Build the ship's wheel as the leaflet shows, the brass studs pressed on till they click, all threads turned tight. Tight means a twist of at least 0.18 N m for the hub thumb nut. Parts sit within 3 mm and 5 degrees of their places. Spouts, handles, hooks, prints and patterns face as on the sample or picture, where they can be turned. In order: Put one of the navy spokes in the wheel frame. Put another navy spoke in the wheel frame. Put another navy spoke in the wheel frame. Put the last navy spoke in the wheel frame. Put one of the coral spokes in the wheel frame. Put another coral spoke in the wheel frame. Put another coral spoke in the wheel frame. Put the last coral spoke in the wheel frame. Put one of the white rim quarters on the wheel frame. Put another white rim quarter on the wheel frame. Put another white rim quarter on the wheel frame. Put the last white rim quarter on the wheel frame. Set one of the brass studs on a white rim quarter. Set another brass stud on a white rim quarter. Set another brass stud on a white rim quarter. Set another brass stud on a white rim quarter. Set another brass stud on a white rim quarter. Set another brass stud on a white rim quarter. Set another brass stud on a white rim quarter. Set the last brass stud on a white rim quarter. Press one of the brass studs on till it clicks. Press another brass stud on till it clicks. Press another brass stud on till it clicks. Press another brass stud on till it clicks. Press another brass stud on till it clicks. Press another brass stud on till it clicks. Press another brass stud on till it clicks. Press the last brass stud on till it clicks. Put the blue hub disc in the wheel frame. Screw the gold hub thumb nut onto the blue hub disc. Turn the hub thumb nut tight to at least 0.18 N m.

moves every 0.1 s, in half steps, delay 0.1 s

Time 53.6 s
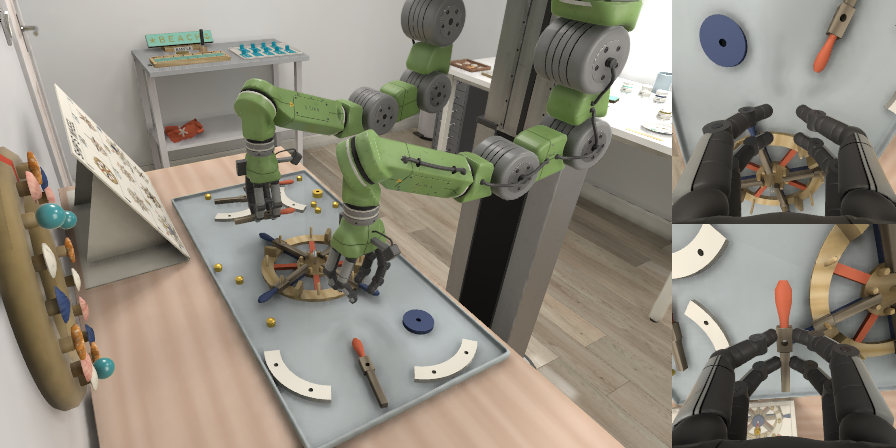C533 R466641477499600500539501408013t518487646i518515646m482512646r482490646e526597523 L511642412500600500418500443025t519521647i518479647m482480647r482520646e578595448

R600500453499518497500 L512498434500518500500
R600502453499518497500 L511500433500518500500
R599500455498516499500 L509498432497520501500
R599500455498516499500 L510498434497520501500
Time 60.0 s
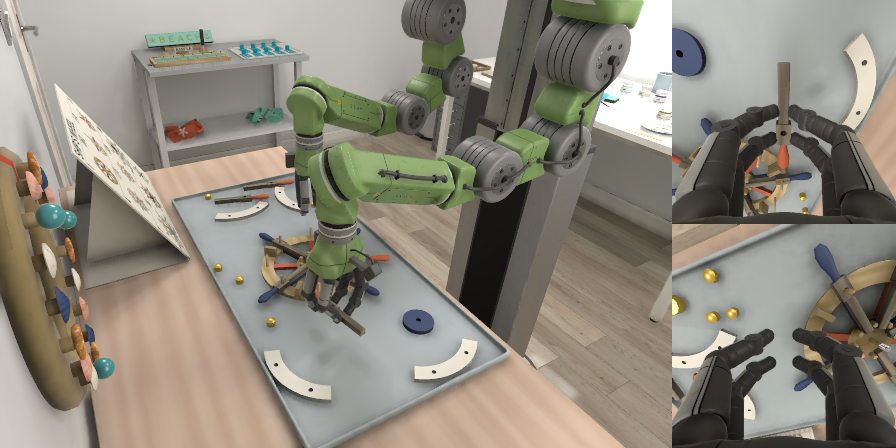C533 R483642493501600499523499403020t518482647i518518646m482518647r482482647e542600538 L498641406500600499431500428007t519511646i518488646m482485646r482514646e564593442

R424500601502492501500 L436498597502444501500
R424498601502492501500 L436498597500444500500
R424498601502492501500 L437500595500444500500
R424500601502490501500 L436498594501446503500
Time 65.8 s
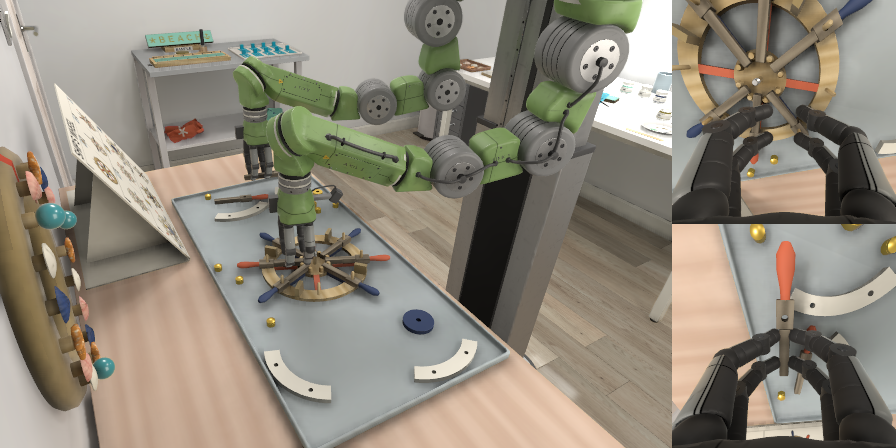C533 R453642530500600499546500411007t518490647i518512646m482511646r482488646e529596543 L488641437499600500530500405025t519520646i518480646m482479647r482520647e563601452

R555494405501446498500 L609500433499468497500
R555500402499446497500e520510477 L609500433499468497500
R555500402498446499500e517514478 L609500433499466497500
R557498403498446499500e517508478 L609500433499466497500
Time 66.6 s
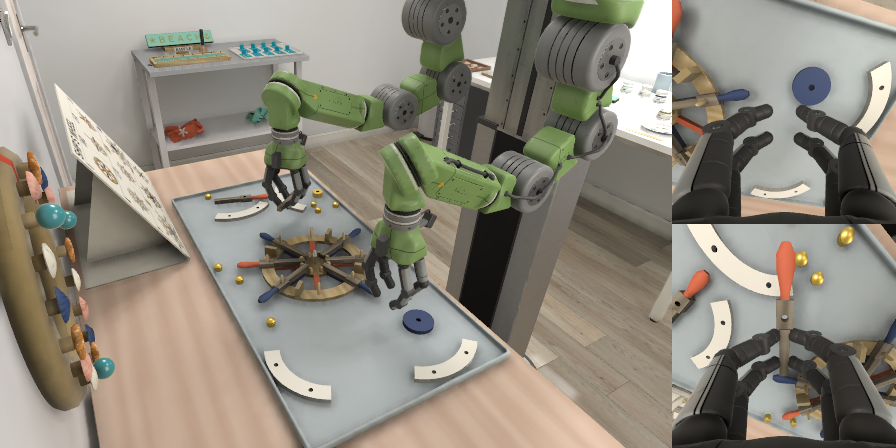C533 R476641490500600500596500471007t518490647i518512646m482511646r482488646e537597532 L533641408500600500570500429025t519520646i518480646m482479647r482520647e593604452

R553498408497446501500 L606502433498468499500
R547498418497452501500 L595510443499472497500
R540498433498462499500 L579516454501476498500
R527498455498476499500 L553520470499484497500
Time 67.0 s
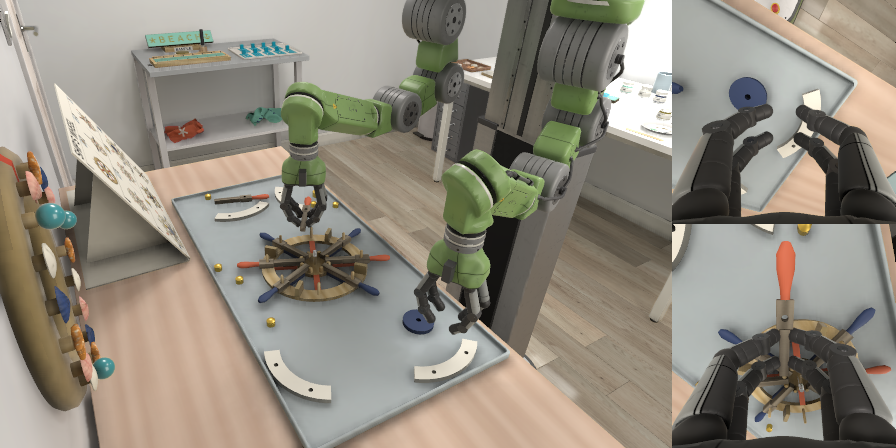C533 R486641471500600500600500507007t518490647i518512646m482511646r482488646e537596526 L553642396500600500584500445025t519520646i518480646m482479647r482520647e599606452

R514498478498488499500 L527516484498492499500
R506500494500494500500 L511508495
R502498501499498502500 L504502501
hold
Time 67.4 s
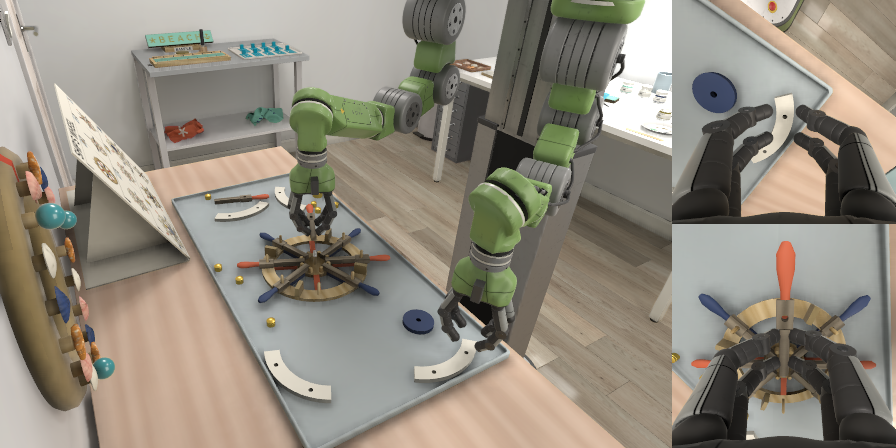C533 R489641466500600500599500516007t518490647i518512646m482511646r482488646e537595524 L558645392500600500587500450025t519520646i518480646m482479647r482520647e600607453

Le504466505
hold
R499500502
L499498502
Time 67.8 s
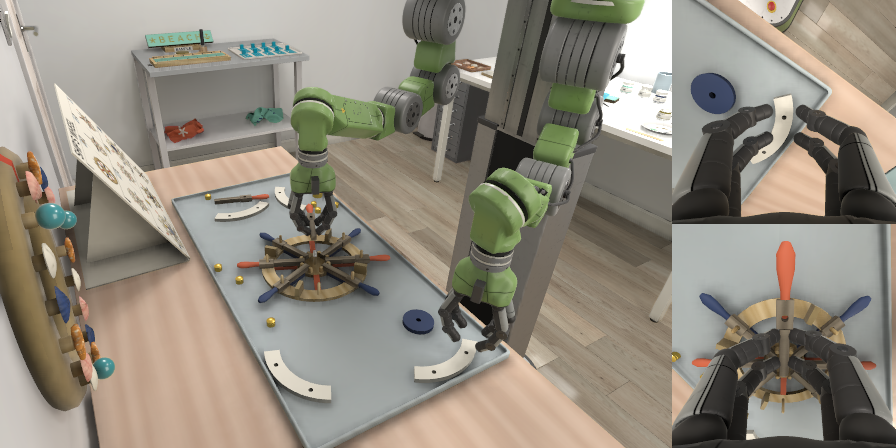C533 R489641466500600500599501516007t518490647i518512646m482511646r482488646e537595524 L559645392500600500587500450025t519520646i518480646m482479647r482520647e600607453

L498498503
hold
hold
hold
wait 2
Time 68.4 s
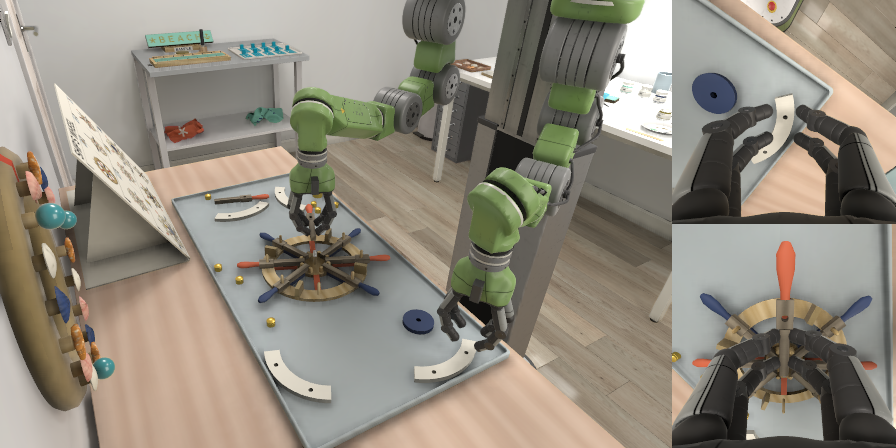C533 R489641466500600500599501516007t518490647i518512646m482511646r482488646e537596524 L558645392500600500587500450025t519520646i518480646m482479647r482520647e600607453

hold
hold
hold
R499498504
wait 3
R503512502501500498500
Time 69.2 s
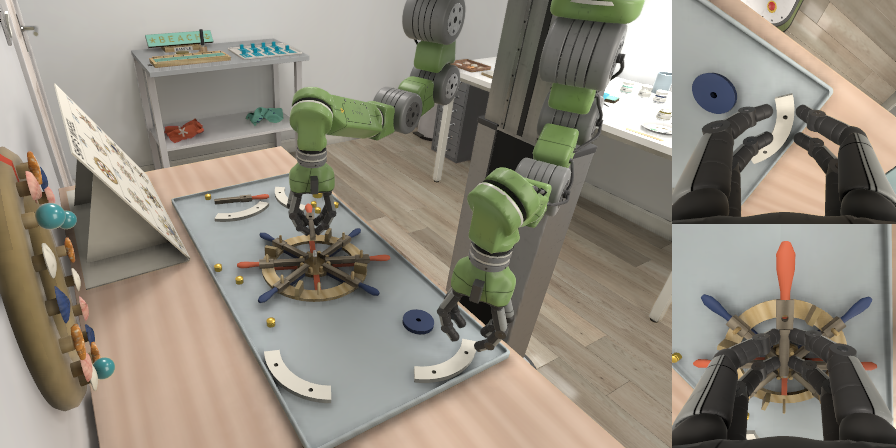C533 R489641467500600500599501515007t518490647i518512646m482511646r482488646e537595524 L558645392500600500587500450025t519520646i518480646m482479647r482520647e600607453

R504526505
R504526505
R503520502
R502518501
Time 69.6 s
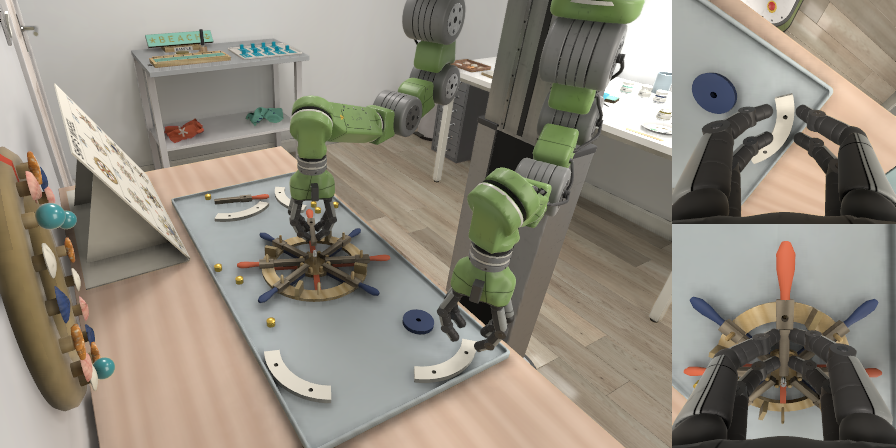C533 R489646467500600500599500516007t518490647i518512646m482511646r482488646e538598525 L558645392500600500587500450025t519520646i518480646m482479647r482520647e600607453

R501524503
R501524503
R501524503
R501518503
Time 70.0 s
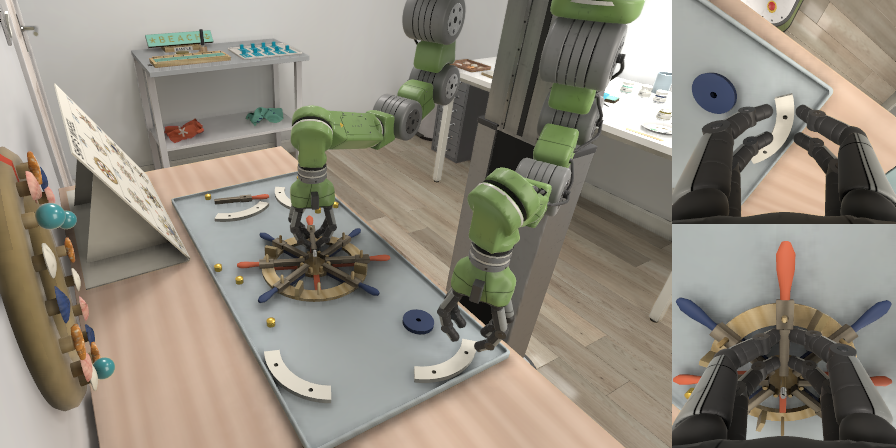C533 R489651467500600500599500516007t518490647i518512646m482511646r482488646e538601525 L558645392500600500587500450025t519520646i518480646m482479647r482520647e600607453

R501510503
hold
hold
Rt500508496i500487494m500488494r500512495
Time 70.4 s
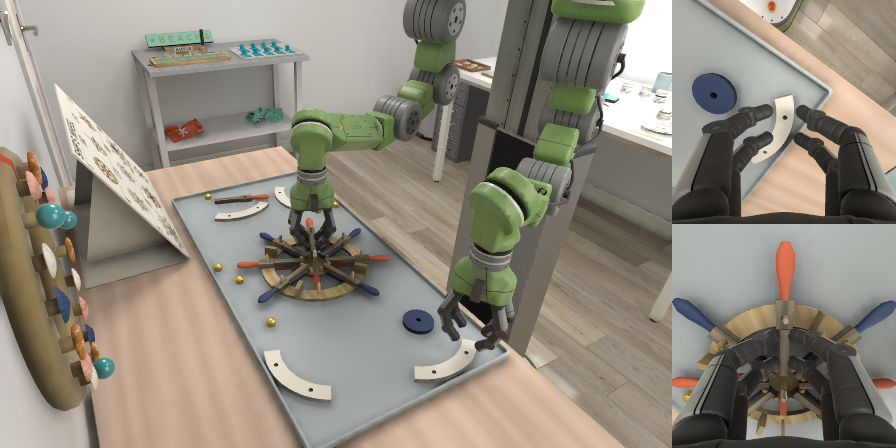C533 R489651467501600501599499515007t518490647i518512646m482511646r482488646e538600525 L558645392500600500587500450025t519520646i518480646m482479647r482520647e599607453

R502506504t500503499i500496499m500496499r500504499
R502504504t500499500i500501500m500501500r500499500
R503500502t500499500m500501500r500499500
R503488502t500498500i500502500m500502500r500498500
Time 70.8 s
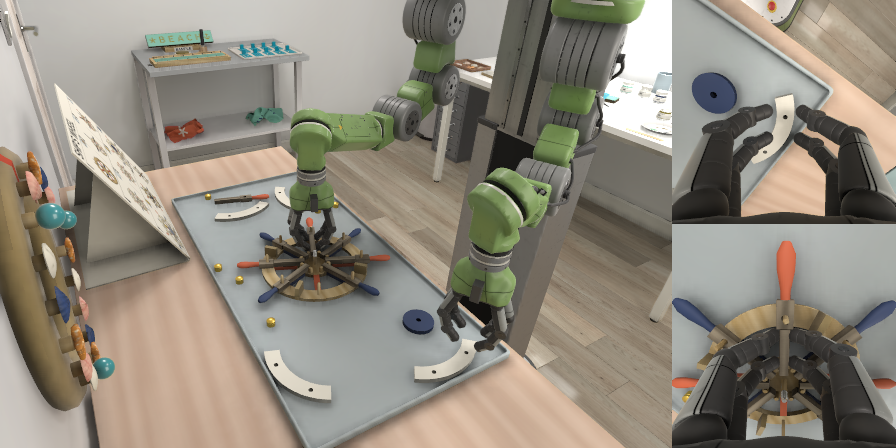C533 R489651467501600501599499515009t518488647i518513646m482513647r482486647e538600525 L558645392500600500587500450025t519520646i518480646m482479647r482520647e600607453

R502474504t500498500i500503500m500502500r500498500
R501458503t500494500i500506500m500505500r500495500
R498452506500498500500t500492500i500508500m500508500r500493500
R486464517500486500500i500505500
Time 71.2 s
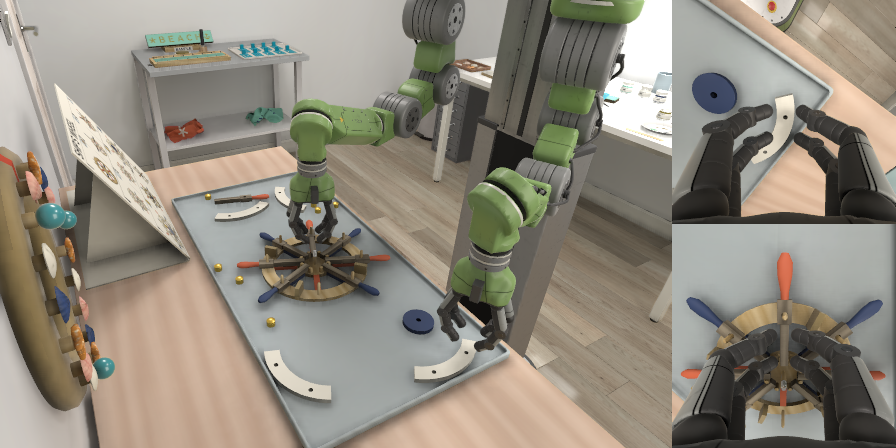C533 R489644467500600500599500516021t518482647i518519646m482517647r482482647e538597525 L558645392500600500587500450025t519520646i518480646m482479647r482520647e600607453

R469480537500470500500i500503500
R450492558500448500500
R434498574500434500500e483492522
R427500581500428500500e478494522
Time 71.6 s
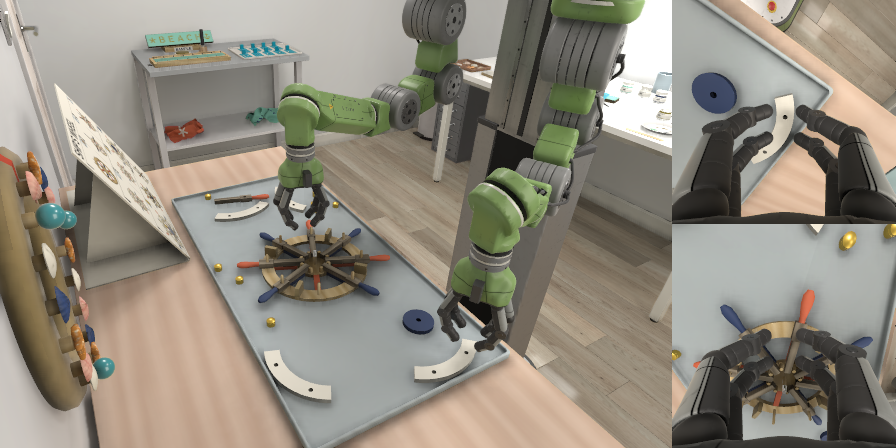C533 R479642478501600500588499547027t518479647i518522647m482522647r482479647e535594528 L558645392500600500587500450025t519520646i518480646m482479647r482520647e600607453

R426500583500426500500e475498520
R427498581499426502500
R429500582499426502500
R429498582502426501500e466488516
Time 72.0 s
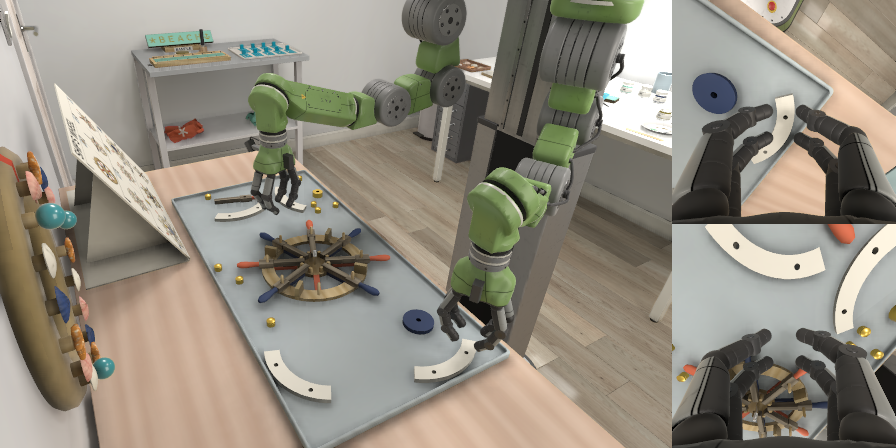C533 R464642495501600499552500585027t518479647i518522647m482522647r482479647e529592533 L558645392500600500587500450025t519520646i518480646m482479647r482520647e600607453

R429498582502426501500e460490514
R428500580501426503500
R429500578501426503500
R438508572502434501500
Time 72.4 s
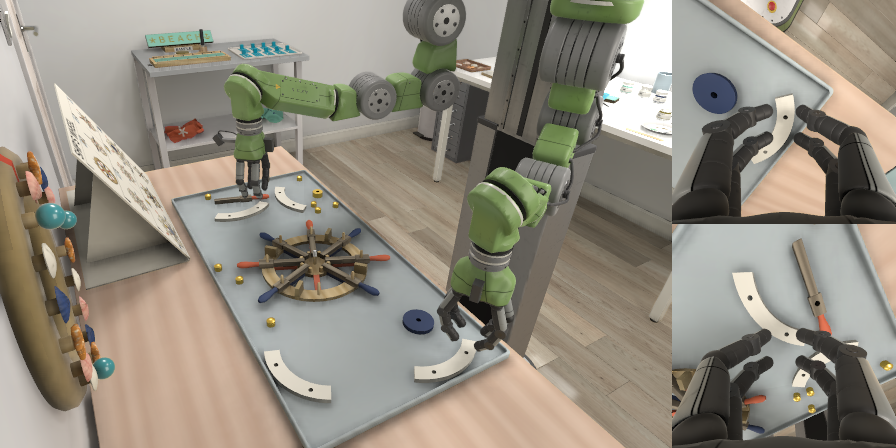C533 R448642512501600500501500600027t518479647i518522647m482522647r482479647e521589536 L558645392500600500587500450025t519520646i518480646m482479647r482520647e600607453

R450514558499446502500
R469518537499466502500
R485516519501482503500
R496508507
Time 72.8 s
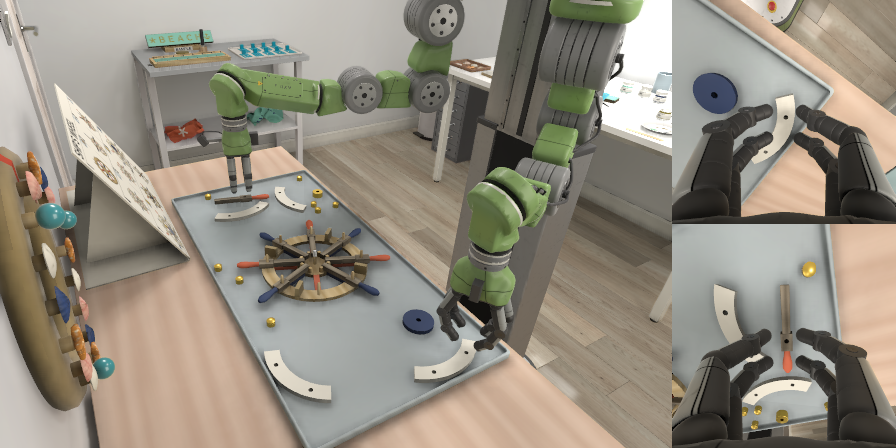C533 R440645521501600500474500597027t518479647i518522647m482522647r482479647e515588538 L558645393500600500587500450025t519520646i518480646m482479647r482520647e600607453

hold
R502498501500500500500
hold
hold
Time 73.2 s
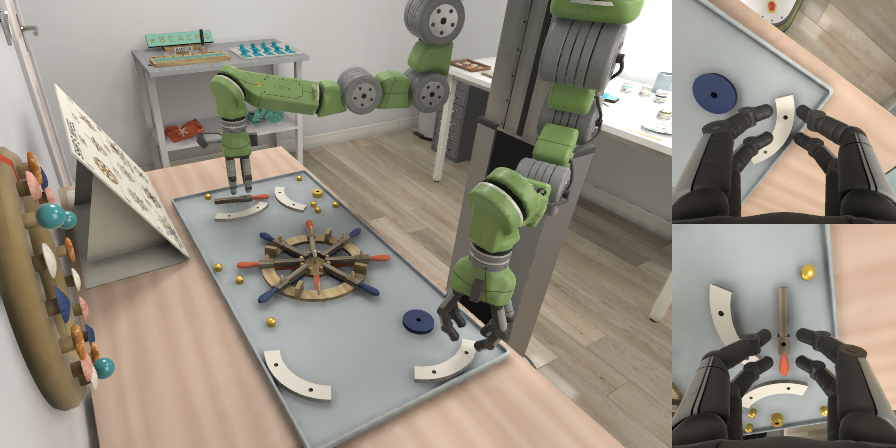C533 R440646521501600500473500596027t518479647i518522647m482522647r482479647e515588538 L558645392500600500587500450025t519520646i518480646m482479647r482520647e600607453

hold
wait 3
R501510498500502500500
R501520498
R501528498501502503500
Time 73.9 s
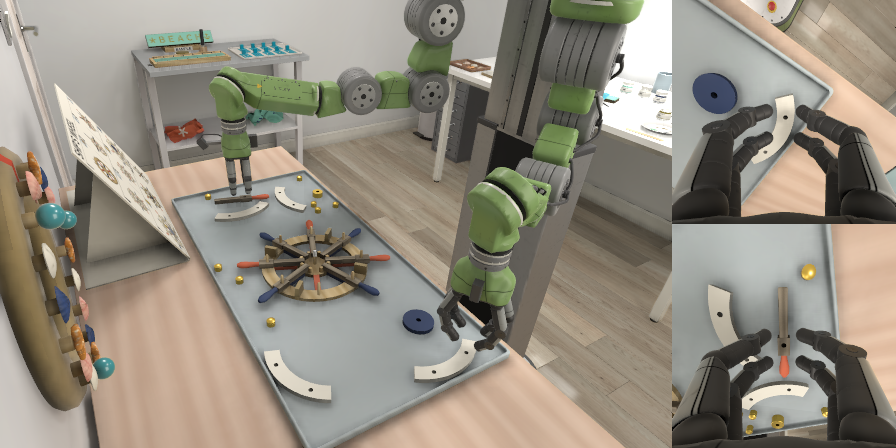C533 R440648521501600500474500597027t518479647i518522647m482522647r482479647e515589538 L558645392500600500587500450025t519520646i518480646m482479647r482520647e600607453

R500528500
R503526499
R502518501
R502512501
